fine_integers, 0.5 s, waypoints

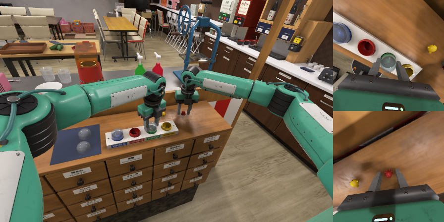R 707 -306 18, 0 -1 -100, -36 -93 1, 42. L 642 -96 48, 0 -1 -100, 28 -96 1, 45. Camera 183 110 525, 68 -40 -61, -45 -89 9
70668,-30570,1769,30814,-5775,91,4185,64205,-9560,4763,31031,4503,36,4464

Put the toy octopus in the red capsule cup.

70658,-30557,1555,30823,-5779,123,4185,64440,-9433,4481,31042,4507,15,3654
